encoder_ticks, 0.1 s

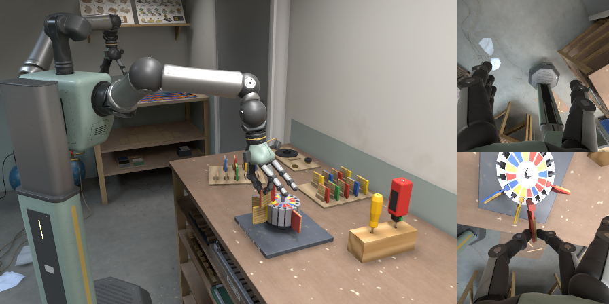R joints 57 137 -81 81 -73 18 152, -26 -811 183, -5 -17 -99, -37 -91 17, 3, tips 0 -9 145, 23 104 128, 0 11 147, -23 104 128. L joints 141 12 -145 64 -84 60 -149, 606 238 375, 0 0 -100, 0 -100 0, 126, tips 0 76 145, 23 -74 147, 0 -74 147, -23 -74 147. Torso joints 731. Base. Camera -987 -1121 678, 86 38 -35, 40 -92 -1
2693,3612,1123,2968,1223,2251,3779,3,0,-9,145,23,104,128,0,11,147,-23,104,128,3647,2180,404,2778,1095,2732,347,126,0,76,145,23,-74,147,0,-74,147,-23,-74,147,731,0,0,2048

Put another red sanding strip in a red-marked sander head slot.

2697,3607,1110,2957,1232,2248,3771,0,0,3,139,23,103,128,0,-4,140,-23,103,128,3647,2181,403,2778,1095,2732,347,126,0,76,145,23,-74,147,0,-74,147,-23,-74,147,731,0,0,2048
